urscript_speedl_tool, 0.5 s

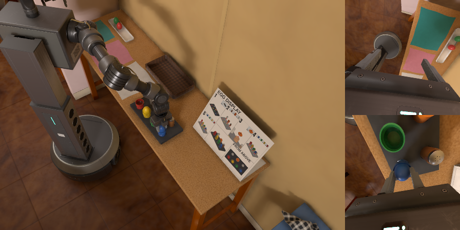R -50 1408 907, 1 100 0, 84 0 54, 39. L -721 1136 1626, 0 100 0, 83 0 56, 110. Camera 1486, 1 82 58, 100 -1 0

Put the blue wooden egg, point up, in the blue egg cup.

speedl(in_tool([0.000, 0.000, 0.000, 0.00, 0.00, 0.00]), a=5) # right
rq_move(131) # right
speedl(in_tool([0.000, 0.000, 0.000, 0.00, 0.00, 0.00]), a=5) # left
rq_move(0) # left
